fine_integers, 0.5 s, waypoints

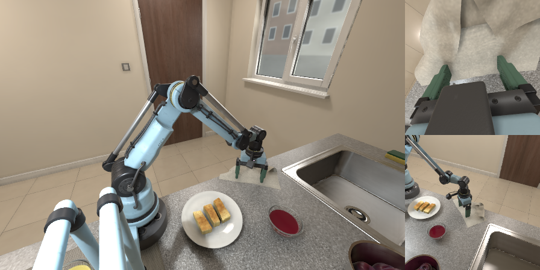R 447 9 924, 0 0 -100, 77 -64 0, 93. Camera 40 -358 1404, 39 79 -47, 90 -44 0
44680,895,92351,28424,13347,-28,9340

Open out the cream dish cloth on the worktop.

45754,1911,92251,25227,18689,-45,9399
